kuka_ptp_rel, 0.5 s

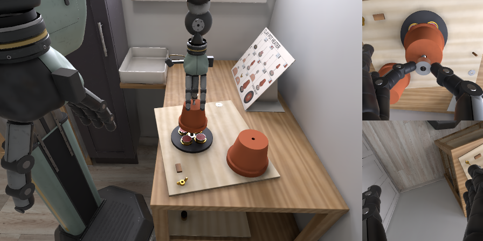R joints 149 57 -126 135 -80 31 72, 375 -279 410, 0 0 -100, 0 100 0, 126, tips 0 -75 145, 23 74 147, 0 74 147, -23 74 147. L joints 110 42 -121 122 -66 4 95, 441 197 227, 0 -2 -100, -31 95 -2, 20, tips 0 21 144, 23 -78 146, 0 -17 147, -23 -77 145. Torso joints 910. Base. Camera 587 -430 642, -22 73 -64, 95 30 1

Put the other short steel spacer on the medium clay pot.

L: PTP_REL {A1 -1.37, A2 -0.12, A3 -0.47, A4 -0.51, A5 0.72, A6 -1.34, A7 -0.46}
L: GRIP(4.9)
